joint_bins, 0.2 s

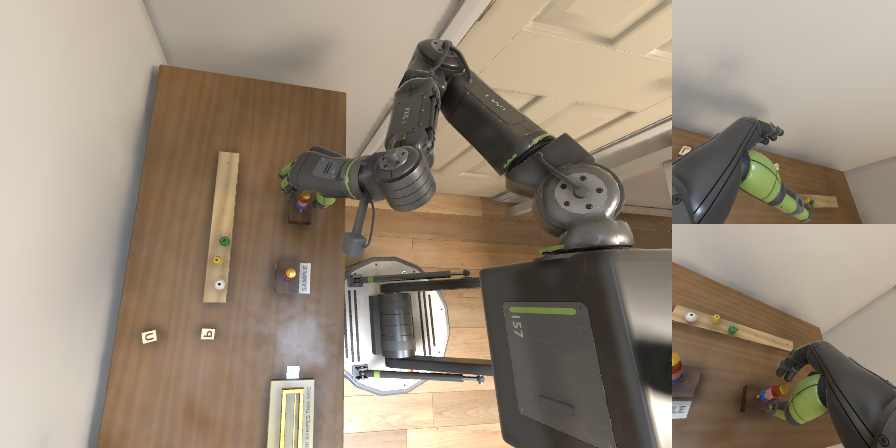R joints 51 61 -44 137 45 -109 82, 406 -279 105, 1 0 -100, 88 -47 1, 31, tips 15 24 125, 24 69 125, 6 70 125, -10 40 64, -22 40 57. L joints 52 25 -14 92 70 -74 68, 591 109 259, -1 -95 -30, -97 -7 24, 96, tips 15 12 123, 21 -106 124, 4 -106 125, -13 -107 122, -28 -104 102. Torso joints 356. Camera 480 -100 662, -22 -22 -95, -98 5 21

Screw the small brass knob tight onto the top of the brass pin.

128 128 128 128 128 128 128 81 128 128 128 128 128 128 128 128 128 128 128 129 129 127 131 128 128 128 128 128 128 128 255 128 128 128 128 128 128 128 128 128 128 128 128 128 128 128 128
